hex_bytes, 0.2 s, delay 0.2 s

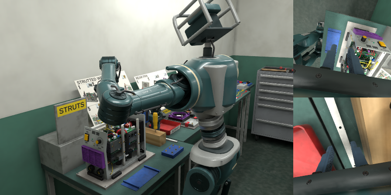R 49 643 1535, 0 100 0, -68 0 -74, 39. L -147 334 967, 0 100 1, -81 -1 59, 26. Base. Camera 1480, 0 26 97, 100 2 0

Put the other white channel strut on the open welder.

85680E863800800800A65800800800800800800C3F800800800
